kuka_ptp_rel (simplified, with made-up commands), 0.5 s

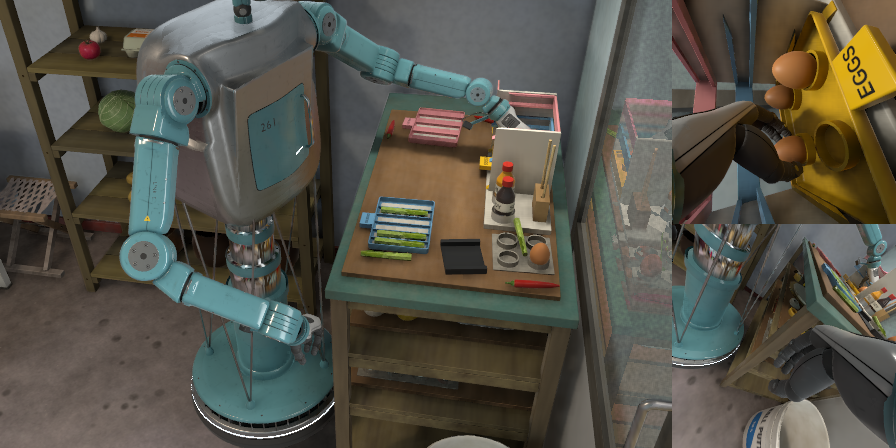R joints 18 40 -37 80 81 -65 -89, 351 -237 708, 0 0 -100, -10 100 0, 19, tips 15 30 124, 24 64 125, 6 64 126. L joints 12 51 -1 70 64 -29 -69, 518 605 855, 38 54 -75, -84 54 -3, 38, tips 15 -20 124, 24 -73 125, 6 -72 125. Torso joints 347. Base. Camera 1020 -1059 1836, -46 66 -59, 83 56 -3

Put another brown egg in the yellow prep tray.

R: GRIP(19.3)
L: PTP_REL {A1 -0.13, A2 -0.01, A3 0.03, A4 0.14, A5 -0.14, A6 0.03, A7 0.18}
L: GRIP(51.2)
L: SET_thumb({thumb_x -0.4, thumb_y 11.8, thumb_z 0.3})
L: SET_index({index_x 0.3, index_y -10.0, index_z 0.9})
L: SET_middle({middle_x 0.0, middle_y -9.3, middle_z 0.6})
